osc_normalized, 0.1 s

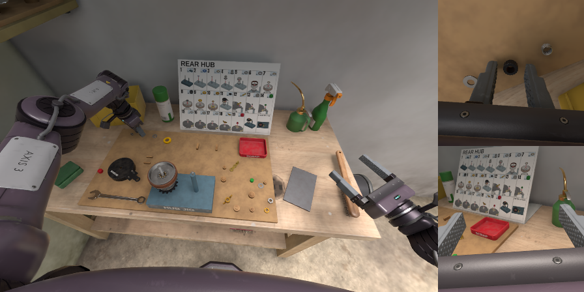R 415 -333 214, 86 51 0, 51 -86 0, 110. L 662 412 36, 12 -8 -99, 56 83 0, 31. Base. Camera 132 5 622, 63 5 -78, 8 -100 0

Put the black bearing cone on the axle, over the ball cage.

[0.000, 0.000, 0.000, 0.000, 0.000, 0.000, -1.00, 0.004, 0.004, -0.009, 0.000, 0.000, 0.000, 0.43, 0.000, 0.000, 0.000]
